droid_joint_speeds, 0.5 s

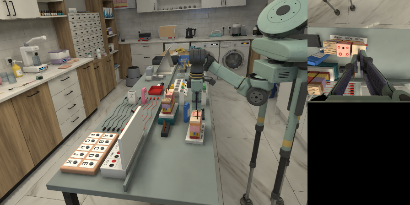R joints 40 115 -67 105 -59 104 -92, 617 144 196, 0 0 -100, 24 97 0, 6. Torso joints 616. Base. Camera 850 1077 631, -2 -92 -39, -100 5 -6

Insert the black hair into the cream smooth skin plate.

[0.03, -0.12, -0.12, 0.17, -0.13, -0.13, 0.05, 1.00, 0.000, 0.000, 0.000, 0.000]
